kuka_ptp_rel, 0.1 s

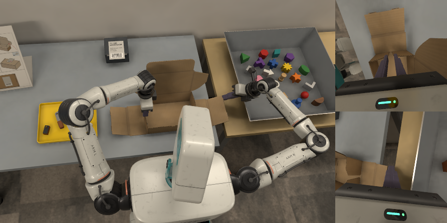R joints 108 76 -109 101 -70 62 23, 500 -334 32, 31 40 -86, 0 -91 -42, 0. L joints 134 15 -128 97 -48 68 149, 440 73 84, 1 0 -100, 100 0 1, 22. Torso joints 197. Base. Camera -154 149 1250, 44 -14 -89, -15 -99 8

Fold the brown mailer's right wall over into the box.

R: PTP_REL {A1 -0.81, A2 0.18, A3 1.14, A4 -0.09, A5 1.88, A6 -0.39, A7 -0.39}
L: GRIP(23.9)
